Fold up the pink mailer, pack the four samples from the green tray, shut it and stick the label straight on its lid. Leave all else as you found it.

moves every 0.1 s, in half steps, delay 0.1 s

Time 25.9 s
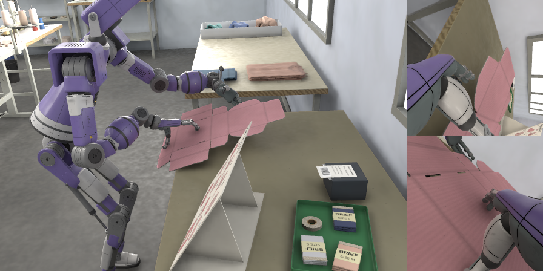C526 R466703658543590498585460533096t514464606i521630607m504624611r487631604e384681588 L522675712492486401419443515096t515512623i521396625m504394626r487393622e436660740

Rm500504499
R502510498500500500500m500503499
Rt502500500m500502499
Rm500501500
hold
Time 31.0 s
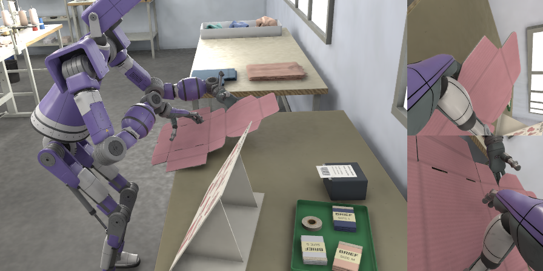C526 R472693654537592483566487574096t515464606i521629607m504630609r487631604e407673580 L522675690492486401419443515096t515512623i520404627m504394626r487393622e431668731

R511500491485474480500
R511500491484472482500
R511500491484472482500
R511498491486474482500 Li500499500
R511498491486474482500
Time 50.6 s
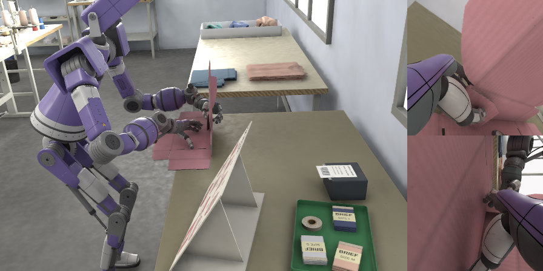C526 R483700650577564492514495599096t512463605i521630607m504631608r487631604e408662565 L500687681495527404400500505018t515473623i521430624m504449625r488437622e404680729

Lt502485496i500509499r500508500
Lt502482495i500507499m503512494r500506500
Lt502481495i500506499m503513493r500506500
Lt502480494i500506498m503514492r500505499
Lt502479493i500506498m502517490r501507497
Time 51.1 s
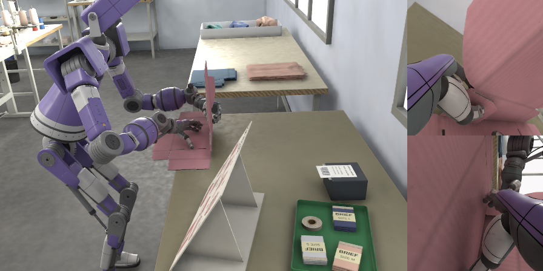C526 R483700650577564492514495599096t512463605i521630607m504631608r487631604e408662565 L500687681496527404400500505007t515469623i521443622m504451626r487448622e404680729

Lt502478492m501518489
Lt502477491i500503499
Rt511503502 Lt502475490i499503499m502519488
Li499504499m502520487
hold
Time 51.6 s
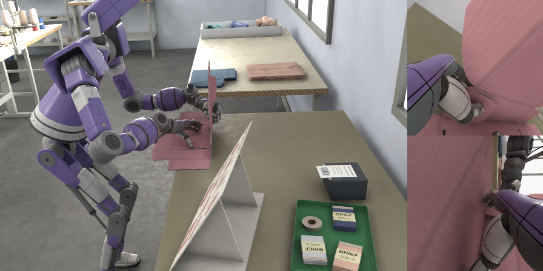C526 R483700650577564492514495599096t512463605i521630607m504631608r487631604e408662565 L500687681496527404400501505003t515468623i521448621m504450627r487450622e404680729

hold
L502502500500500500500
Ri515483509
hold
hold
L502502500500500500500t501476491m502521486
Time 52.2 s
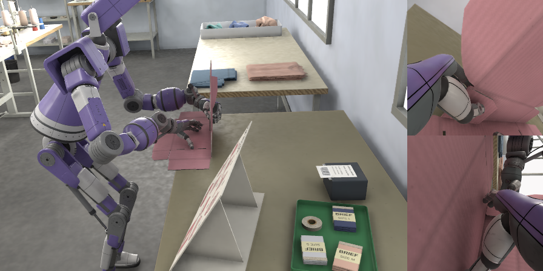C526 R483700650577564492514495599096t512463605i521630607m504631608r487631604e408662565 L501687681496527404400502505003t515468623i520448621m504450626r487450622e405680729

hold
hold
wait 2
L500502500t500488497i500502499m501511494r501503499
L496504497499502506500t500500499i500501500m500501500r500501500
L494504497t500501500i500499500m500499500r500499500
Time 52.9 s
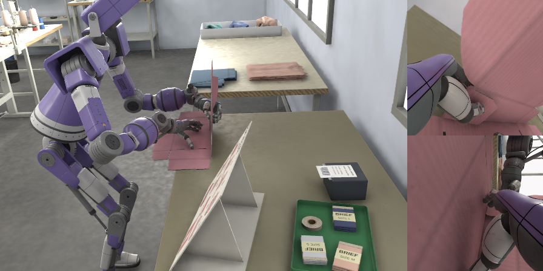C526 R483700650577564492514495599096t512463605i521630607m504631608r487631604e408662565 L501687681496527404400502505004t515468623i520448621m505450627r487450622e405680729

L496504497t500501499i500498500m499499499r500498499
L500504498502500502500t500501500i500497500m500498499r500498500
Lt500502500i500497501m500498500r500498499
Lt500508501i500488503m500490500r500490500
Lt500515500i501480503m501479498r500479500
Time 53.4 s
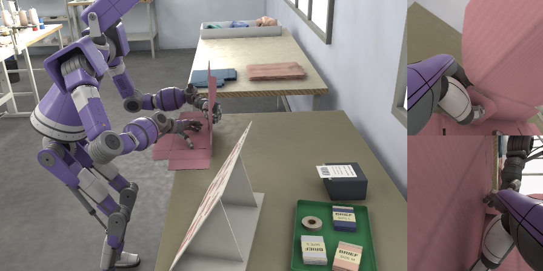C526 R483700650577564492514495599096t512463605i521630607m504631608r487631604e408662565 L500687681495528404400500505011t515471623i520445622m504446627r487446622e404680729

Lt500521500i501475503m501472498r501474499
Lt500523499i501476501m500479498r501476499
Lt500517500i500479500m500482499r501485500
Lt500514500i500475498m499484500r500484500
Lt500512500i501473495m500482501r500482500
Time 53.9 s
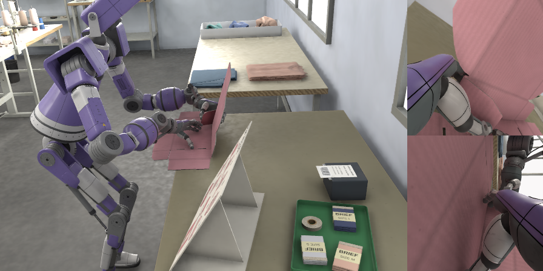C526 R483700650577564492514495599096t512463605i521630607m504631608r487631604e408662565 L500688681495528404400500505072t515499624i521410625m504414625r488414622e404680729

Lt500515497i501471490m500483500r500483500
Lt500516494i501473486m500482497r500483497
Lt500515493i500476482m500485494r500483494
Lt501517490i500479479m500486491r500484491
Lt499516488i500488485m500483487r500485490
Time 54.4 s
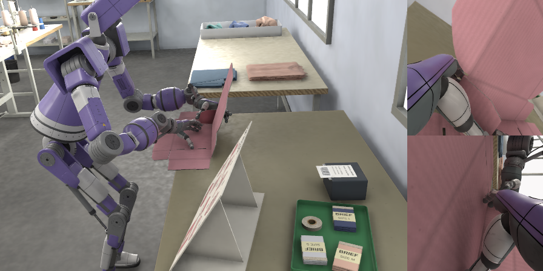C526 R483700650577564492514495599096t512463605i521630607m504631608r487631604e408662565 L500688681495528404400500505096t515522618i521367608m504387621r488386618e404680729

Lt499511491i500491485m500488491r500486488
Lt499505495i500496491m500489492
Lt500502497i500506505m500495496r500494495
Li500511512
Lt500501499i500511512
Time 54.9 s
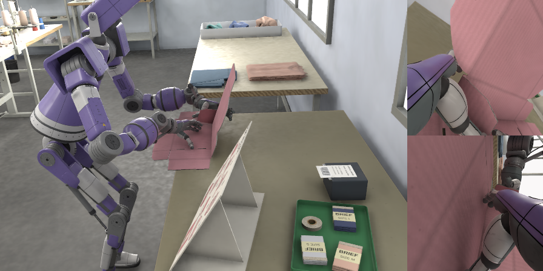C526 R483700650577564492514495599096t512463605i521630607m504631608r487631604e408662565 L500688681495528404400500505096t515536607i521359596m504370608r487370605e404680729

L503500504i500510509
L504496515i500507506
L502492527i500506505
Ri515482509 L498490542i500502502
L490492559504502501500i500498499
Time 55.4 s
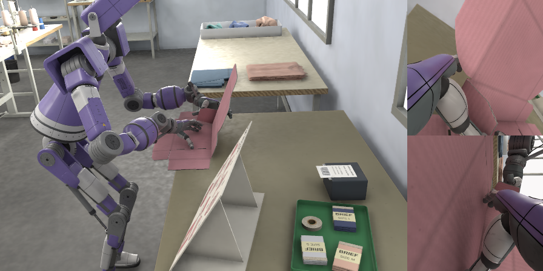C526 R483700650577564492514495599096t512463605i521630607m504631608r487631604e408662565 L500686685495528404400500505096t515536606i521373609m504370608r487369604e404680731

L482492574508504501500
L475492581510506499500
R502530488 L471492577514510498500i500499499
R502524488 L469488564519514496500
R502514488 L472484545521518497500
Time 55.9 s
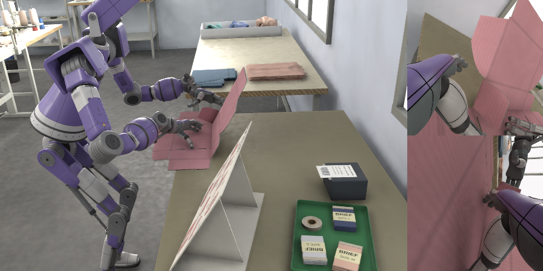C526 R483700650577564492514495599096t513463605i522630607m504631608r487631604e408662565 L493684705490537408401501511096t515536606i521370607m504370608r487369605e401676743

R502502488 L472480527523522495500
R496492485t507502501 L474476511525524495500
R489484478 L475474505525524493500
R479480465t497499500i506490504 L476474501523524493500
R466478451t494498499i502496501 L478476499523524491500
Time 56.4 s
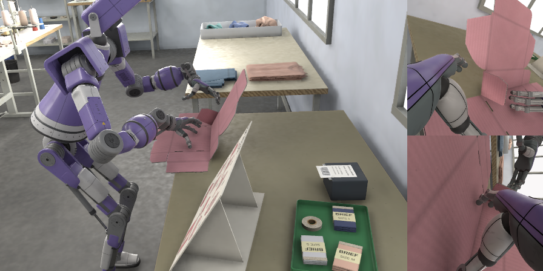C526 R482696647576564490515497599096t522466607i533617614m504631608r487631604e409660563 L485678711475557421405501531096t515536606i521370607m504370608r487369605e402669754

R455476442498500502500t494498499i499503499 L481480493523526491500
R448474436499498504500t496499499i490513494 L486484486522526489500
R449474445503498510500i489514494 L491486479520524487500
R453480461508498517500i490510494 L494490473519524482500
R461486479513496522500 L496494471519526482500
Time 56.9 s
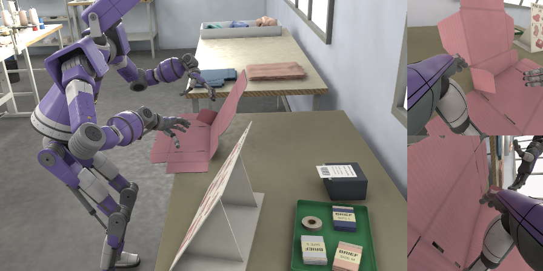C526 R469689632572568492514497599096t516464606i525627609m504631608r487631604e399647548 L481674708467574441414503552096t515536606i521370607m504370608r487369605e407664759

R467490493516496528500 L498494471519526482500
R471492504518496533500i499501499 L496494471519526482500
R471492508520496533500 L496494471519526482500
R471494508520496533500 L496494469516524484500
R471494508518496533500 L496494469516524484500
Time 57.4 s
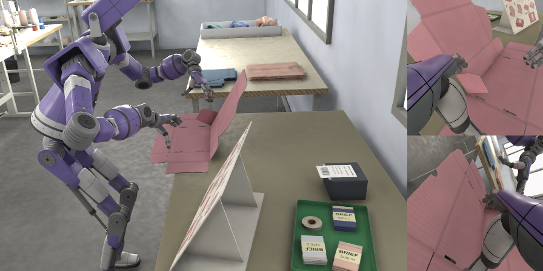C526 R459687632552585506513485598096t515464606i521630607m504631608r487631604e398635542 L480673701469588464430505572096t515536606i521370607m504370608r487369605e414661759

R473494506518494533500 L494496471517524482500
R471494508520494533500 L494494469519526482500
R471496508520496533500 L495498465519526482500
R471496508520496535500 L495502459517524480500
R471496508520496535500 L493508451515524480500
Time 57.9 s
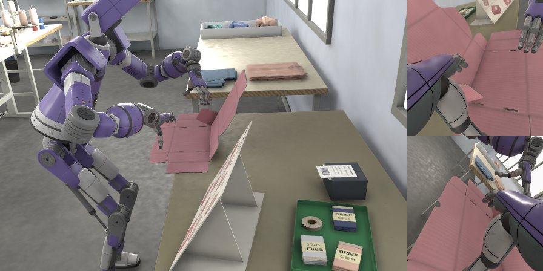C526 R451686635525594523515473595096t515464606i521630607m504631608r487631604e399629540 L479672693478596485449502586096t515536606i521370607m504370608r487369605e422659756

R471496508520496533500 L490516440513524478500
R473496508518496531500 L490522436511522477500
R475496507516496528500 L490524438509518479500
R481496506513496522500 L493520447506514485500
R487498504510498515500 L495514463504510488500
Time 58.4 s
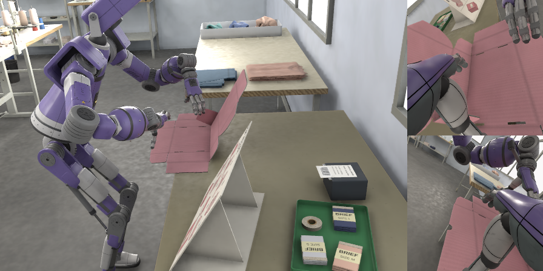C526 R443685637497592539520462590096t515464606i521630607m504631608r487631604e399629540 L477677678496600499467500594096t515536606i521370607m504370608r487369605e427661749

R492500503 L497508479501506494500
R498500502501500504500
L500502498
hold
hold
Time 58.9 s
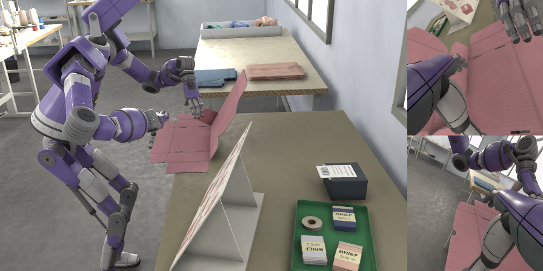C526 R441685638492590542522460589096t515464606i521630607m504631608r487631604e399630540 L477679674499600500471500596096t515536606i521370607m504370608r487369605e428663746

hold
hold
L498498502
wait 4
Re492512503
Re481526506 Le497504496
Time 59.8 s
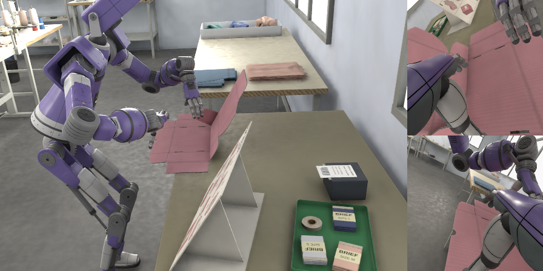C526 R441685638492590542522461589096t515464606i521630607m504631608r487631604e399630540 L476678674499600500470500596096t515536606i521370607m504370608r487369605e427663746

Re477534507
Re477538509
Re476540513
Re474542517
Re471546520
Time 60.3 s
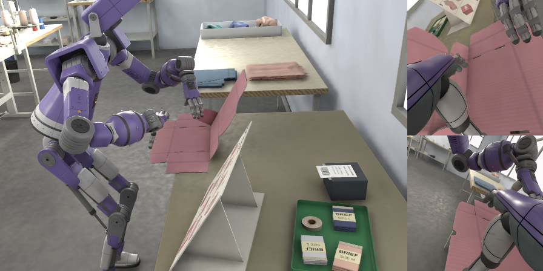C526 R441684638492590542522461589096t515464606i521630607m504631608r487631604e393639543 L476678674499600500471500596096t515536606i521370607m504370608r487369605e427663746

Re470552524
Re470556530
R500500502e469560538
Re467566548
Re468568556
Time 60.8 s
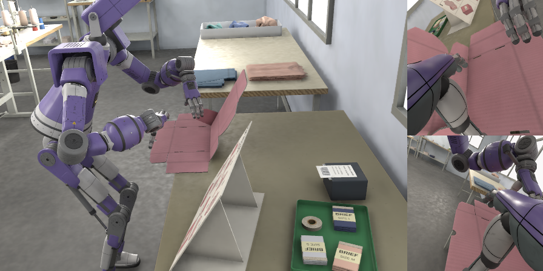C526 R441685638492590542522460589096t515464606i521630607m504631608r487631604e385653550 L476678674499600500471500596096t515536606i521370607m504370608r487369605e427663746

Re471566565
R500500500e476564571
Re481564580
Re486560587
Re492552590
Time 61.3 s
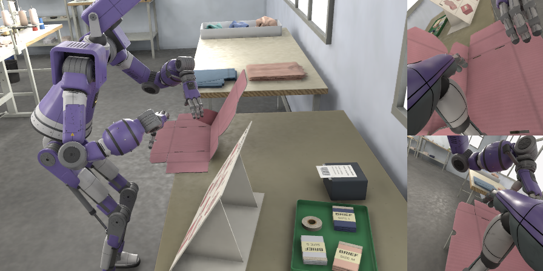C526 R441685638492590542522460589096t515464606i521630607m504631608r487631604e378670568 L476678674499600500471500596096t515536606i521370607m504370608r487369605e427663746

R500500500e498532562
Re500512526
hold
hold
hold
R498500500502502498500t500503503i500497503m500496503r500496503 L501508492
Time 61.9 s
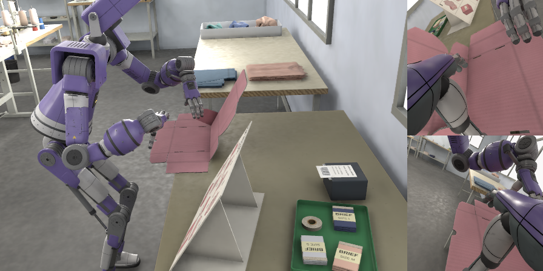C526 R441685638492590542522460589096t515464606i521630607m504631608r487631604e377678581 L476678674499600500471500596096t515536606i521370607m504370608r487369605e427663746

R496502499505506495500t500509508i500491508m500490508r500491508 L502516482
R494504499509512491500t500511510i500488510m500487510r500488510 L506530471
R492504499514516488500t500510507i500488509m500488509r500488509 L507542465
R488504500516520486500t500507505i500487509m500488508r500487508 L507554467
R486506500518524484500t500505503i500487508m500488507r500488507 L506564471500500498500
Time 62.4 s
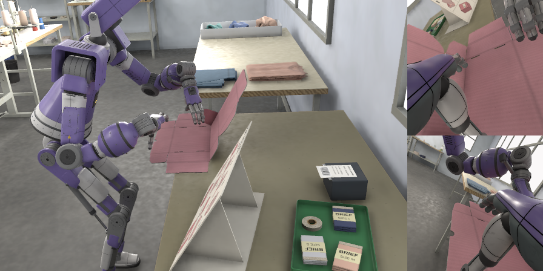C526 R440685638501588548526453585096t515474615i521619616m504618618r487620614e369678584 L477684669499600500471500596096t515536606i521370607m504370608r487369605e427666742

R486508500519526482500t500504502i500487506m500488505r500489505 L502564482
R486508500521526483500t500503502i500485504m500488503r500489503 L499558494
R486506500521526483500t500505503i500489502m500489501r500490501e425480548 L500546500
R486508500519526482500t500508504i500491500m500488500r500489501e428474537 L502536502
R486508500518526484500t500509504i500491500m500489500r500487500e435470530 L501526504
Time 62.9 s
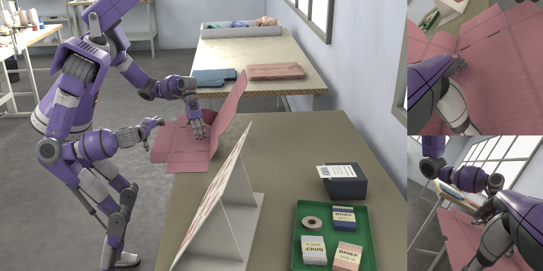C526 R438686639526576560535435567096t515481620i521598626m504600626r488601621e347675596 L478700665500600500471500596096t515536606i521370607m504370608r487369605e423670738

R486508502520526485500t500512503i500496500m500495500r500495500e443470531 L503522508
R488512502519524482500t500511502i500496500m500496500r500495500e453472534 L506520515
R490518503516524484500t500509501e461476535 L507522521m499502502
R497528504514520488500t500510500r500497500e478488527 L509520525m498503504
R505540509512514489500t500504501i500498500m500498500e498500516 L509520525t498499501m497504504
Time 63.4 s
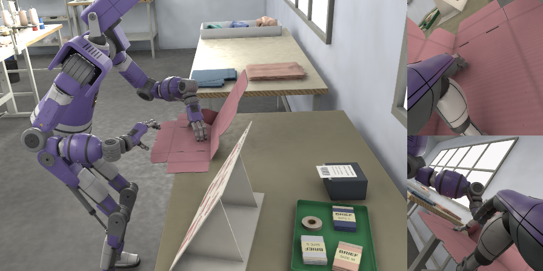C526 R435688639551559562537420546077t515497625i521589625m504589625r488590622e333667605 L479702666501600499471501596096t517537605i522369606m506367606r487369605e422670739

R522544513507508493500t500514501i500491500m500495499e519514492 L507520521i499502501
R538544517t500502500i500499500m500499500e534522472 L506522519t497499501m497506504
R546528518500502500500t500500499i500502500e539524463 Lm497506505
R544504518i500503500e535518464 Li500502501m497507505
R532482516498500502500t500499499i500502500e520508470 Lt497498502m497508506
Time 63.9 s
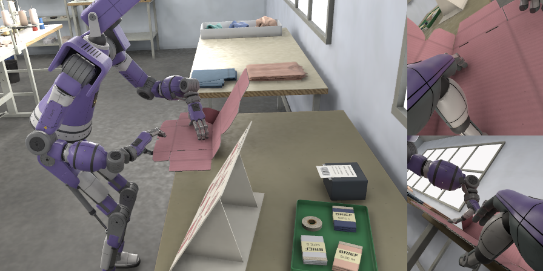C526 R442698642559552561536415538065t515506625i521586625m504587625r488589622e338671602 L481702669501600499471501596096t516537605i521370606m505367606r487369605e422669741

R520462513496500503500 Li500501502m496508506
R515446510493500507500 Lm496509506
R517438506491500509500t499503501 L499522508m497509506
R527436506490500511500t499504501 Lt498498502m498510506
R540442505488500511500t499506501 Li501501500
